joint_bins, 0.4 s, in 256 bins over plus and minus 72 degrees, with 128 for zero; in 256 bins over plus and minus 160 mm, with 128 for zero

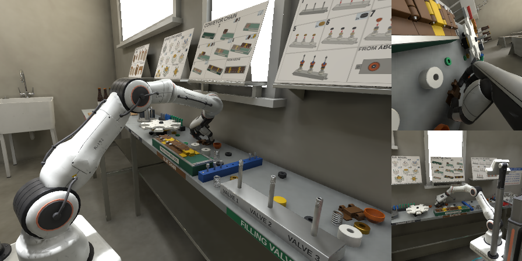R joints 0 39 66 29 64 -135, 834 133 6, 49 -2 -87, 5 100 1, 20, tips 24 37 154, 24 97 156, 9 62 96, -14 58 85, -30 57 77. Torso joints 267. Base. Camera -39 -573 364, 72 64 -25, 67 -75 1

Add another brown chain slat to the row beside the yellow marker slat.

128 125 129 126 128 131 11 128 128 128 128 128 128 128 128 126 127 129 126 128 129 126 128 128 128 128
